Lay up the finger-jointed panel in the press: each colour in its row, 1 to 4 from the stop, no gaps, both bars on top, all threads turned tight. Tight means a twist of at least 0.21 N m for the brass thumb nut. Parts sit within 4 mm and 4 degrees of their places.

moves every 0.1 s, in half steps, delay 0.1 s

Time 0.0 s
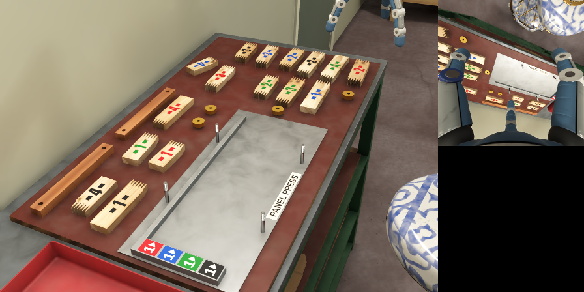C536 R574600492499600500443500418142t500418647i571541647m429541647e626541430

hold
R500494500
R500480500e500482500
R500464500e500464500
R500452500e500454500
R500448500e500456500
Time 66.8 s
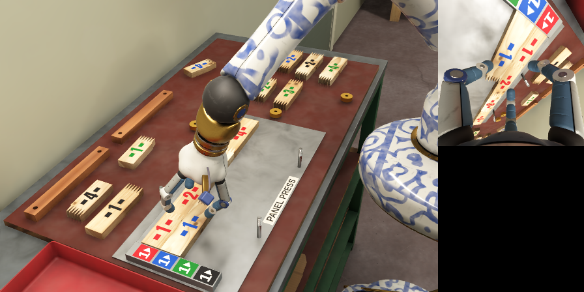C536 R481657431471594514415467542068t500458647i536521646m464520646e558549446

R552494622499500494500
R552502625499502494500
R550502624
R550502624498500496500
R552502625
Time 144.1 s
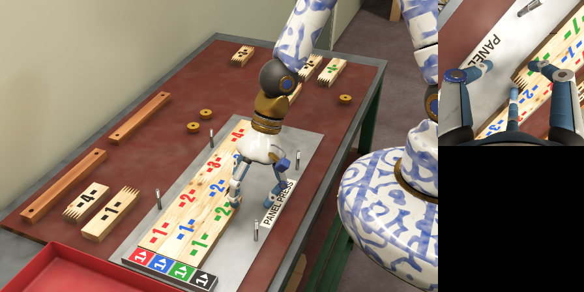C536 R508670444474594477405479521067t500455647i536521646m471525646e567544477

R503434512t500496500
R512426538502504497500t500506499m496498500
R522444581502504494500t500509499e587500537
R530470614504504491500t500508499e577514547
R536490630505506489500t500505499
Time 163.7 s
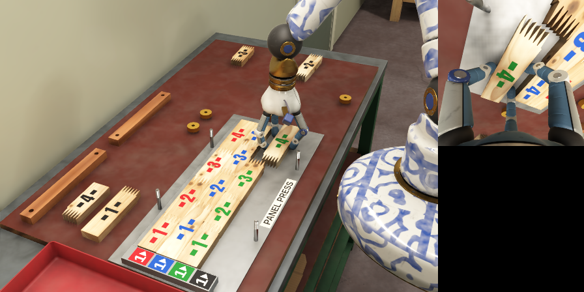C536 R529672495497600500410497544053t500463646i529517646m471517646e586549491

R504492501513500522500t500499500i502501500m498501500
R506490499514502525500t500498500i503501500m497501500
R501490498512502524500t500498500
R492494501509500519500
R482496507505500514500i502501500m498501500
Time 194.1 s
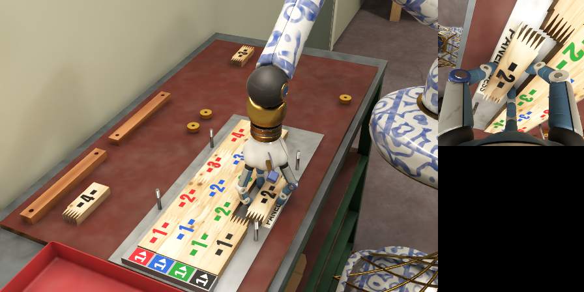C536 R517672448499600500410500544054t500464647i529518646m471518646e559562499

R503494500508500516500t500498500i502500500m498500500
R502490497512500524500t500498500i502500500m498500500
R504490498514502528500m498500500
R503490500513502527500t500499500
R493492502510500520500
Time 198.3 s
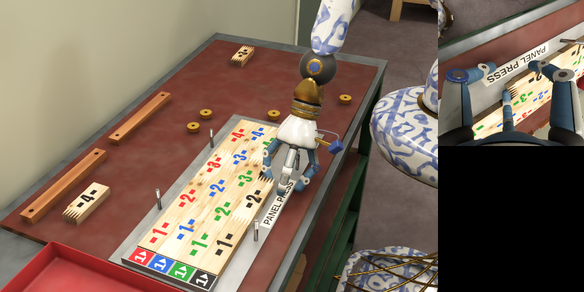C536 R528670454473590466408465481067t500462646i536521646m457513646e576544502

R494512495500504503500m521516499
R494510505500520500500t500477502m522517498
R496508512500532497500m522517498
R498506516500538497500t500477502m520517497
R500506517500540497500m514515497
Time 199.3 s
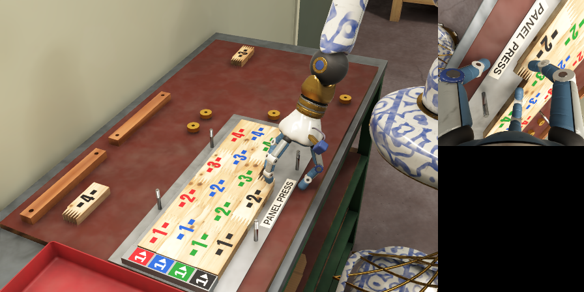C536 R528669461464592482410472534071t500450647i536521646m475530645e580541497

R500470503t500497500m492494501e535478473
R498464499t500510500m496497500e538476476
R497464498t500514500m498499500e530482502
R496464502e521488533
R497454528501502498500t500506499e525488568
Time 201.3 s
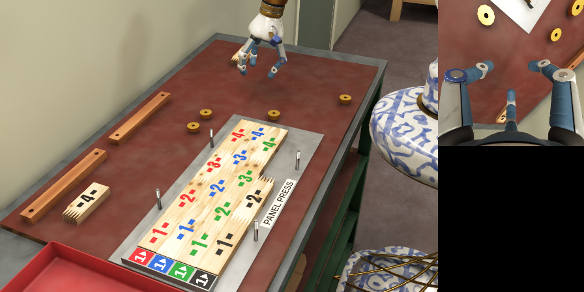C536 R519652555478597495410481539068t500458647i536521646m464521646e605552554

R485500638508504493500
R485500638508504493500
R484500637508502493500
R484500637509502494500e463566527
R483500639509504494500
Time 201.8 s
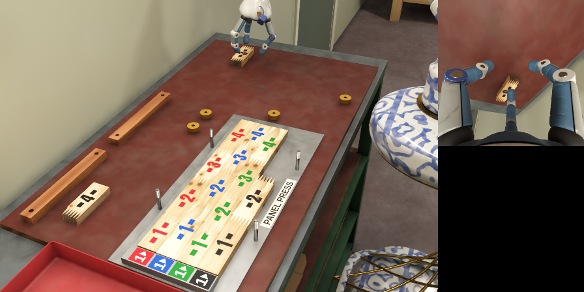C536 R516652591483599500410485540068t500458647i536521646m464521646e601566563

R483502639509504494500
R486514611508502496500
R490532572507502498500
R494530535
R495516511
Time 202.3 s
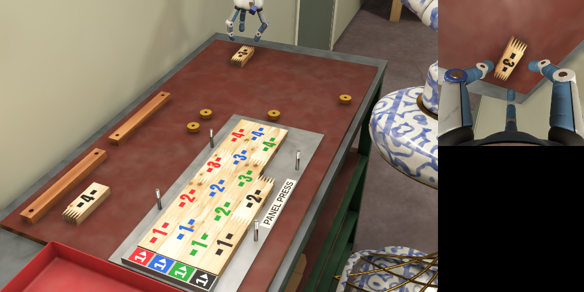C536 R514656618487599505410487541068t500458647i536521646m464521646e587586567

R496502502503500500500
hold
hold
R497504500
R490528503
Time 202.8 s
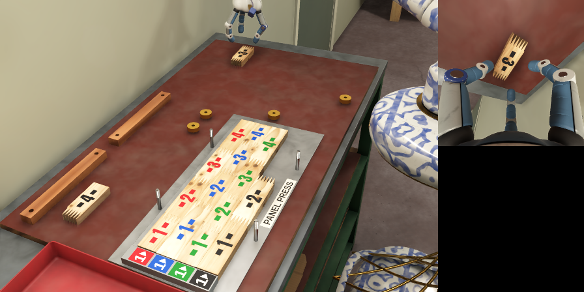C536 R513657619487599506410486541068t500458647i536521646m464521646e585588566

R484554508
R486556505503500500500
R493544502
R500534500
R501532498
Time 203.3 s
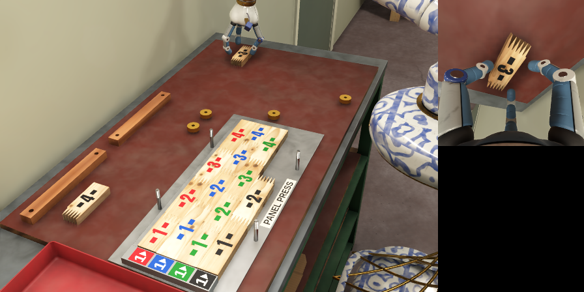C536 R511667620488599507410486541068t500458647i536521646m464521646e582596566

R511522495498500496500
R519508491495500494500
R516502492496500495500
hold
hold
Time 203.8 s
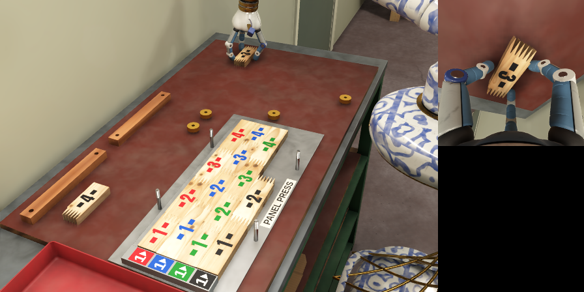C536 R514672619491599505409490541068t500459647i536521646m464521646e583597566

hold
Rt500505500i496498500m504497500
hold
Rt500505500i496498500
Rt500505500i496498500m504498500
Rt500501500i496498500m504498500
Ri496497500
Rt500504499i498498499
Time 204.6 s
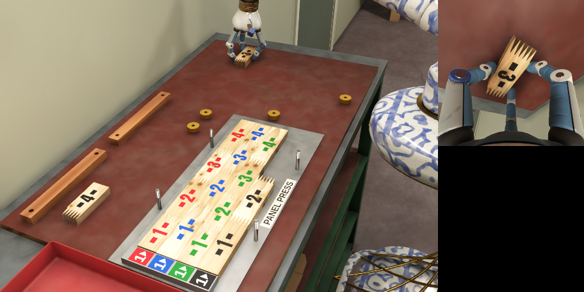C536 R514672619491599505409490541058t500463647i532519647m468519647e583596567

Rt500508498i494496498m506496498
R500484500
R500458500t500508498m506495498
R500432500i495496499
R500418500
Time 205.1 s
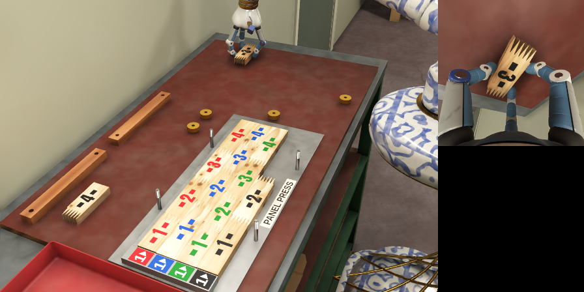C536 R514670619491599505409490541055t500464647i530518646m470519646e583595566

R500432500
R501466498
hold
R500500500
hold
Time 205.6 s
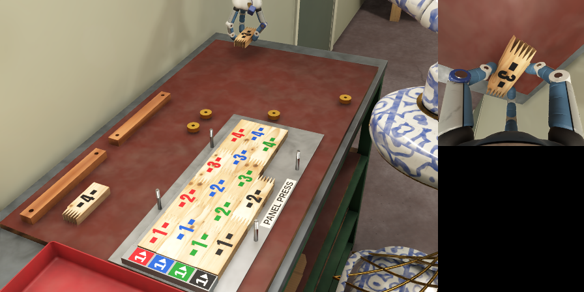C536 R514656619491599505409490541054t500464647i529518646m470518646e583589565

hold
R505500459i496495499m504494499e541460512
R514500416
R524496389i495496499m505496499
R527498379
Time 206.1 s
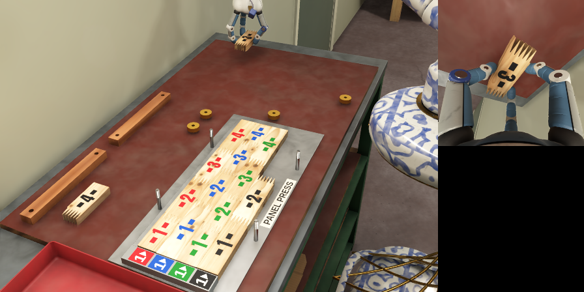C536 R515656611491599505410490541054t500464647i529518646m470518646e589581566

R526500373497502500500
R527498371e536432472
R527498371
R526498373
R525498372
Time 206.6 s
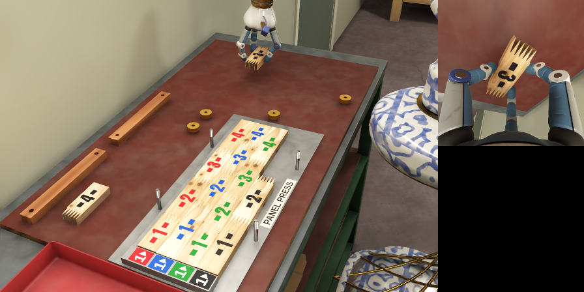C536 R522656579490599506410489542054t500464647i529518646m471518646e600561560

R525500372496500499500
R525500372e502458457
R525500372497502500500e499460454
R525498372e493462448
R525498372e490464446
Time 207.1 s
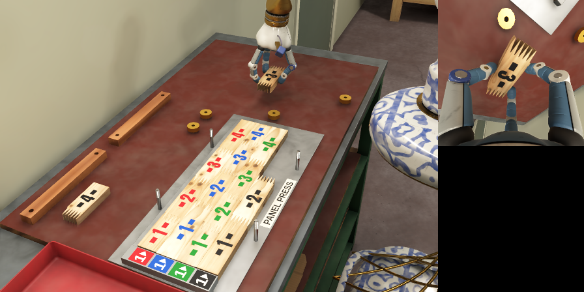C536 R528656546490599504410489543054t500464647i529518646m471518646e601548547

R523500373
R523500373
R523500373497500500500
R525498375
R526498380e482486450
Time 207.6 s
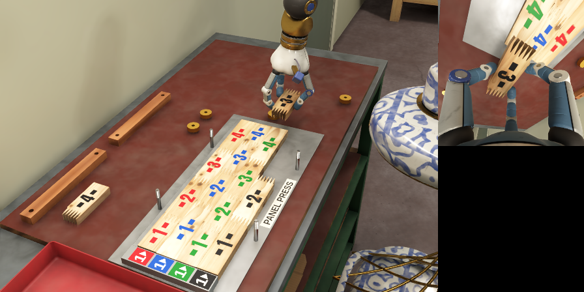C536 R534656513490599504411489544054t500464647i529518646m471518646e597539531

R522500389
R513500428
R505500469
hold
R499498502497500500500
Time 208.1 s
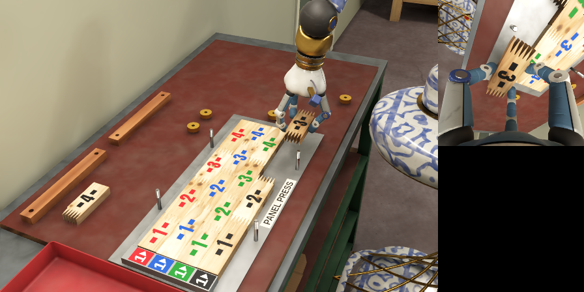C536 R539656491490599504411489544054t500464647i529518646m471518646e593537520

R500498500
hold
R499502502
R499524502500500497500
R500552500
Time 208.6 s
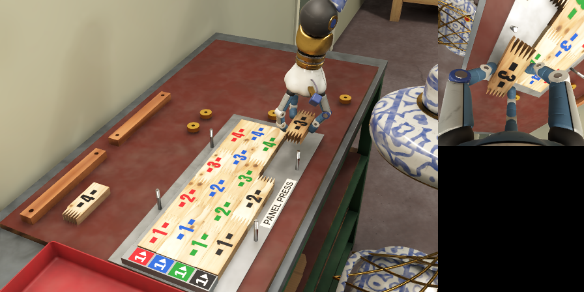C536 R539656491489599503411489544054t500464647i529518646m471518646e594537521

R500560500500500497500
R502550501500500497500
R502538501
R500532500
R500522500e483512500
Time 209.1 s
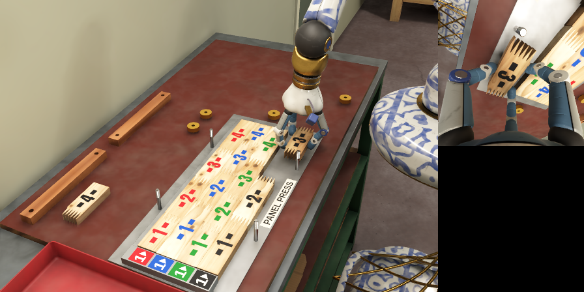C536 R539669491492600502411492544054t500464647i529518646m471518646e583543521

Re493506502
hold
hold
R500498500500500503500t500506499i497496499m503496499
R501498498504500505500t500502500i499498500m501498500
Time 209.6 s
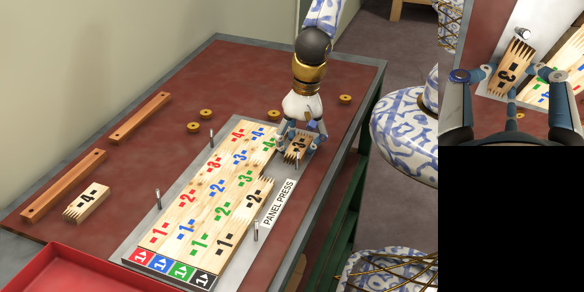C536 R539671491492600502411492544053t500464646i528519646m471518646e581544521

R501494498507502510500t500499500i501500500m499500500
R503492500511502515500i501501500m499501500
R503492500510502517500t500499500i502501500m498501500
R501492498508500516500t500498500i502501500m498501500
R494494501508500513500
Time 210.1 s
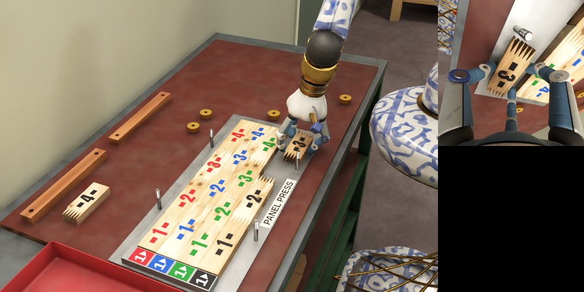C536 R539670491482598509413480544057t500462647i530520646m470519646e584540513

R488494506506500512500i502501500m498501500
R484496508506500509500
R484496508506500509500t500501500i501500500m499500500
hold
hold
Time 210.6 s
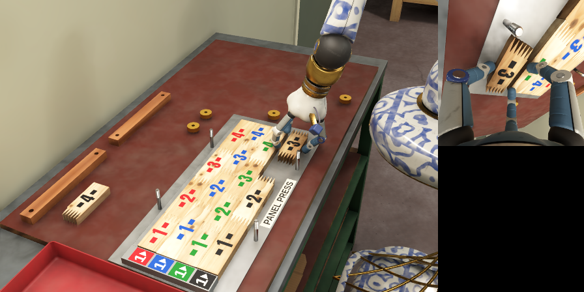C536 R536669492472595514415469543061t500461647i532521647m468520646e585538507

hold
R511496508489500495500t500497500i503501500m497501500
R525492516477498488500i504501500m496501500
R535488523469498485500
R535488523466498482500i502500500
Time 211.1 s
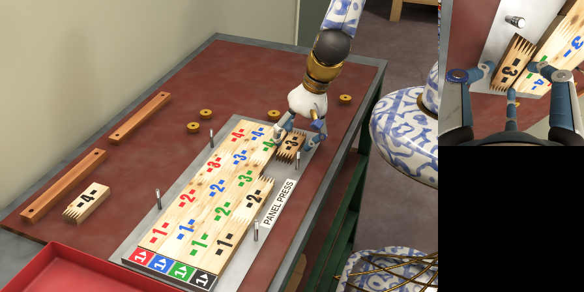C536 R538668494475597507414475544065t500459647i534521646m466521646e588537511

R532490521469498482500
R525492516473498485500
R516508509483500493500
R504524501
R498522493
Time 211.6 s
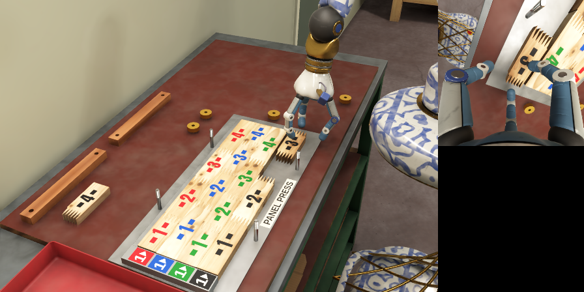C536 R546667498487598484412496547067t500458647i536521646m464521646e596541533

R495508489e484508498
R495504489
R494506488500498500500
R486504475502496501500
R480504460502494501500
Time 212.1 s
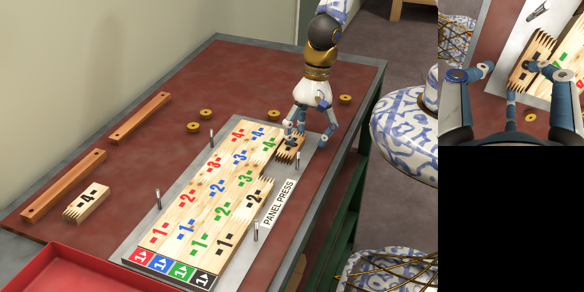C536 R545670495487598484412496547067t500458647i535521646m464521646e592543533

R475502449
R473502448i501500501
R475502449
R477502453i501500501
R481502471m501500501
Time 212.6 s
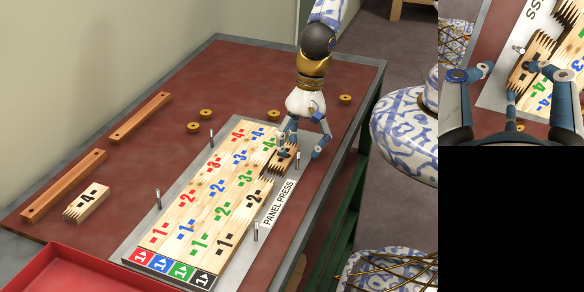C536 R538670484487598484410495544068t500458647i536521646m463521646e584544526

R485502489i501499501
R490502500500502497500
R490502503m502500500
hold
Ri500502501
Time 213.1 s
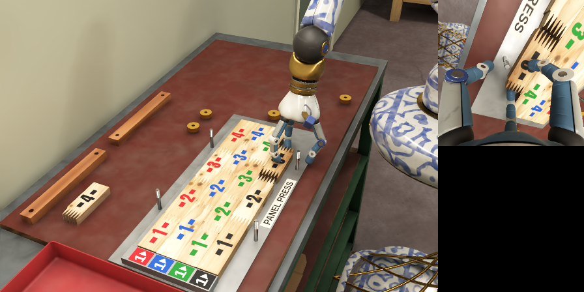C536 R535670480487598484411496545068t500458647i537519647m463521647e581545524

Ri499503501
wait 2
Ri499504500m501501499
Re497496483
Ri498504500
R502498504i498504501e505492486
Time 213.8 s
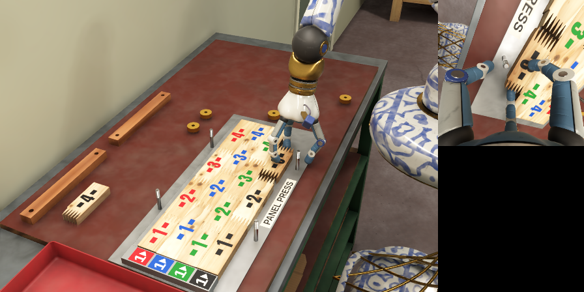C536 R535670480487598484411496545068t500458647i537520647m464521646e581545524

R505496506500498503500
R513498502502488511500
R520502500503478520500i500498500m499499501
R523506499505476524500m499499500
R520510497503480522500i500498499
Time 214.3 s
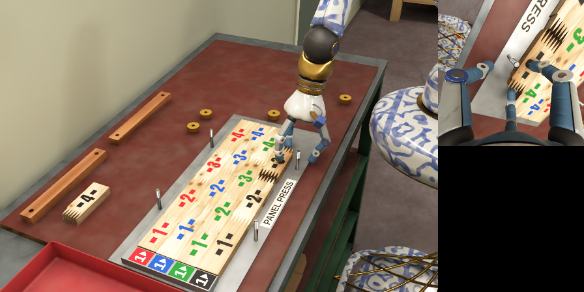C536 R537670481479596483407486535068t500458647i536523647m464521647e584541518

R513512489501488516500
R501506486502496514500
R491506486502502514500t500496501
R483506483503502517500
R484506488501482513500t500492502e492510454
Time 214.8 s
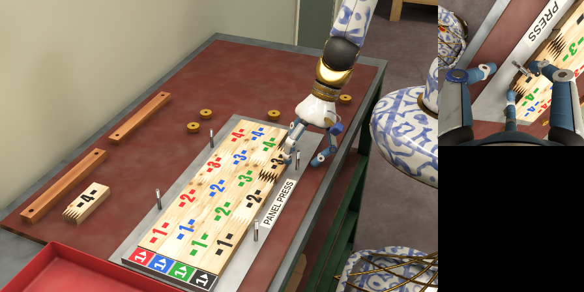C536 R539671478467593483408473528064t500464645i536521646m463521646e587536493

R485508489501458508500t500491502
R488510489500446503500t500490502
R490510490500446503500t500490503m503502501
R491508496500464503500t500488503m504503501
Rt500487504m505503501
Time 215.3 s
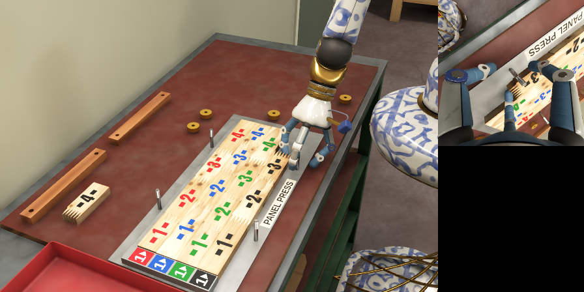C536 R538671475472592471405469494066t500464645i536521646m458517646e585537495

Rt500485504m507503501
Rt500484503m508504501
Rt500483503m509505500
R491508506499512502500t500482503
R491506516498528499500t500481503m510506500
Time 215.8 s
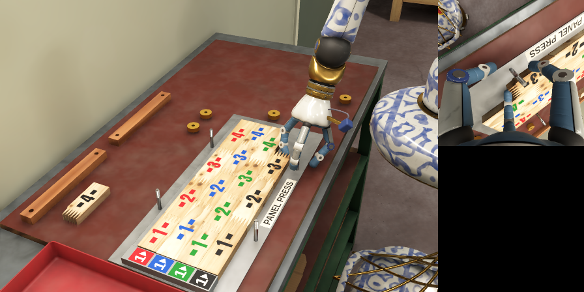C536 R538670475473592471405469492066t500464646i536521646m458516646e585537496

R493504522497536498500t500480502m510507500
R495502526497540498500t500480502m508508500
R499500529498540499500t500480502
R501496528500538500500m497499500
R500484520500524500500m494496500
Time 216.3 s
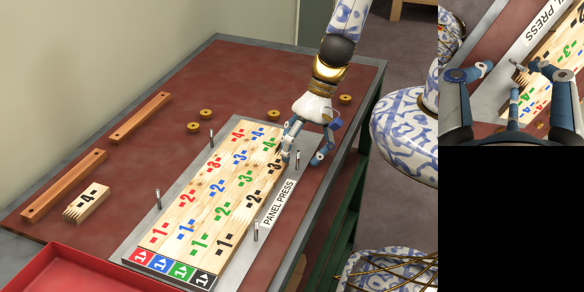C536 R538670480467592478407473526068t500455647i536521646m471526646e587536495

R500472510500510500500t500489500m494496500
R499462504t500504499
R497458500t500513499e543480526
R490458507t500513499e539482504
R471462526501502498500t500509499
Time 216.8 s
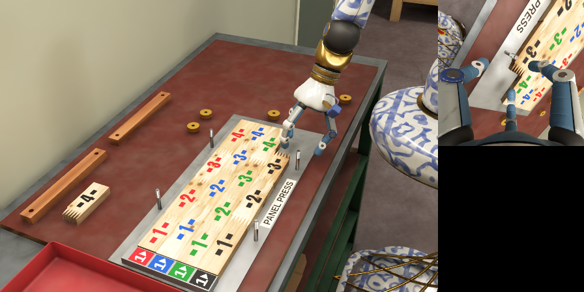C536 R538662482466592481409473533072t500452647i536521646m464521647e595532500

R458466546504504495500
R445474561504504491500
R431488581507506488500e455520474
R416500597508506486500e424538464
R407506603509508487500e409552455
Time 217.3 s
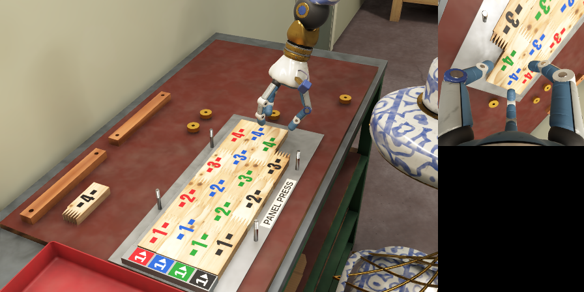C536 R524655497472595485409479535068t500458647i536521646m464521647e594533495

R406504605509508487500e402566461
R406504605509508487500e401578469
R405504602509508487500e404586492
R405506602508508489500e405596507
R406506605510508490500e412602529
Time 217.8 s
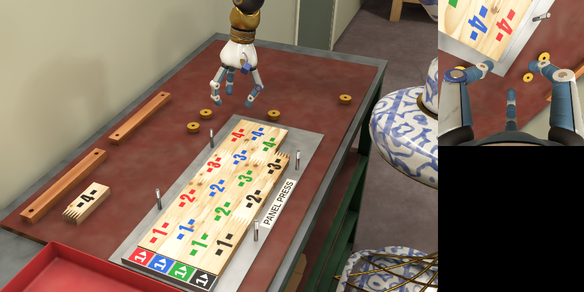C536 R500656524485599493409489540068t500458647i536521646m464521647e569550487

R406506605510508490500e418614547
R409506600509508492500e431618571
R419506587506506492500
R433504575506506495500
R460504548504504498500
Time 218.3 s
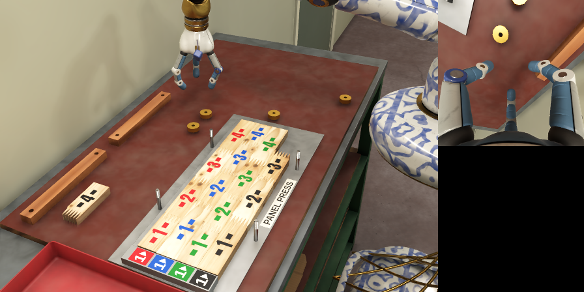C536 R478657549496600501411496544068t500458647i536521646m464521647e550580502

hold
hold
hold
hold
R499500502
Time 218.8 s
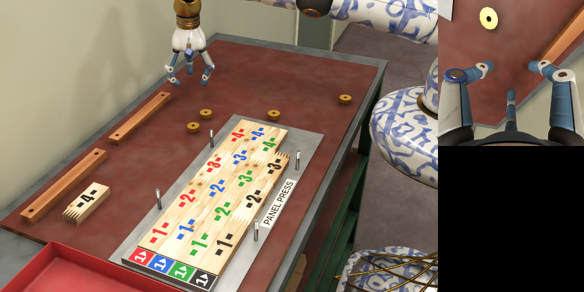C536 R475657553496600503411496546068t500458647i536521646m464521647e548589511

B500501500
B500505500
B500510500
B500516500
B500522500
B500528500
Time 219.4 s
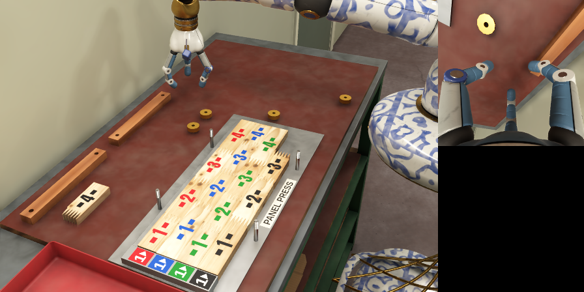C536 R473657550496600503411495546068t500458647i536521646m464521647e546589508

B500533500
B500537500
B500541500
B500545500
B500549500
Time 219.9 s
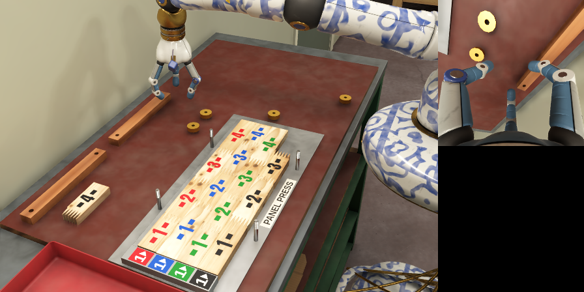C536 R466657534496600503411495546068t500458647i536521646m464521647e539589492

B500552500
B500554500
B500555500
B500557500
B500557500
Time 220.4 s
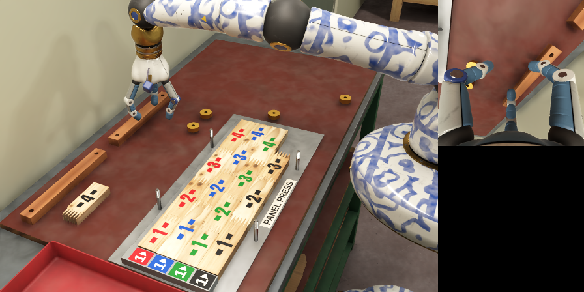C536 R453657509496600503411495546068t500458647i536521646m464521647e527589468

B500557500
B500556500
B501556500
B501554500
B500551500
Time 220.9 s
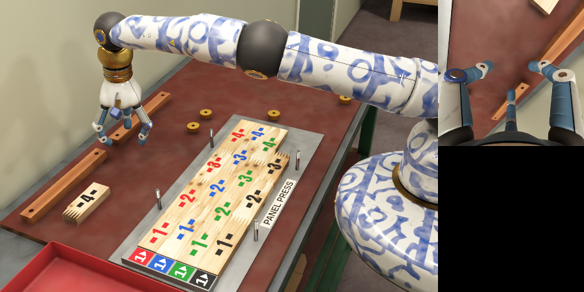C536 R440657483496600503411495546068t500458647i536521646m464521647e513589441

B500547500
B500543500
B500540500
B500535500
B500530500
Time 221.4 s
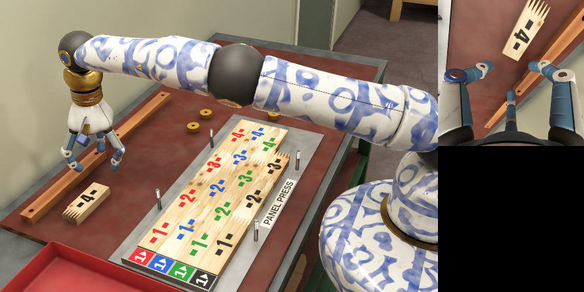C536 R429657461496600503411495546068t500458647i536521646m464521647e503589419

B500525500
B500520500
B500514500
B500508500
hold
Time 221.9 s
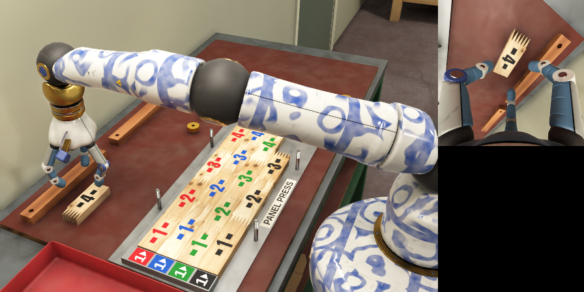C536 R424657450496600503411495546068t500458647i536521646m464521647e497589408

hold
hold
R497528500
R493554500498500499500e492546504
R494560501
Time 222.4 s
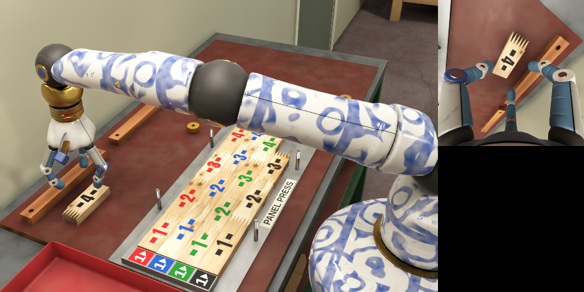C536 R424659450496600503411495546068t500458647i536521646m464521647e497590408

R497548500
R500536500
R500530500
R500520500
hold
